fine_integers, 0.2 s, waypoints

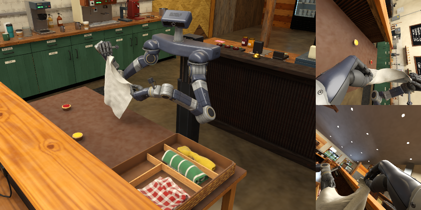R 470 -167 470, 38 81 -45, 15 43 89, 0, tips 14 47 121, 22 52 125, 3 55 125, -13 48 122, -28 50 109. L 482 50 330, -22 -97 13, -77 26 58, 0, tips 14 -42 124, 21 -48 125, 2 -48 126, -13 -47 121, -27 -49 109. Base. Camera 1449 1241 964, -63 -64 -44, -71 70 0
46953,-16708,46958,4911,24309,14784,0,1445,4740,12126,2200,5221,12490,312,5463,12528,-1261,4839,12152,-2775,5001,10927,48222,4966,32969,12211,-8090,5893,0,1383,-4216,12392,2051,-4823,12490,201,-4768,12579,-1276,-4691,12120,-2706,-4930,10907,0,0,0

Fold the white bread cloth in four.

46812,-17421,45636,4597,24909,14434,0,1824,6551,11216,1955,3944,11886,431,4568,12103,-1261,4833,12153,-2768,4997,10927,47707,5583,33976,12733,-9009,6637,26,1859,-6853,11142,1926,-3175,11680,457,-3892,12127,-1273,-4676,12111,-2712,-4923,10906,0,-25,-1
